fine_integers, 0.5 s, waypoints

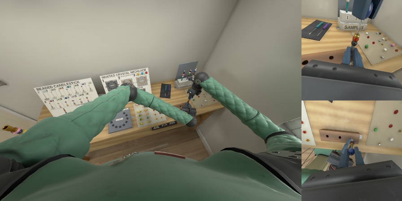R 611 -358 171, 0 0 -100, 53 -85 0, 18. L 604 -355 73, 92 -20 -33, -21 -98 0, 9. Base. Camera 133 -10 848, 56 -2 -83, -4 -100 0
61071,-35778,17125,-30175,-8639,49,1783,60394,-35526,7323,24561,-2645,17371,950,0,0,0

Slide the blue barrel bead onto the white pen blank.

61071,-35778,14125,-30199,-8611,39,1396,60448,-35526,7142,24703,-2592,17185,11,-8,-63,3
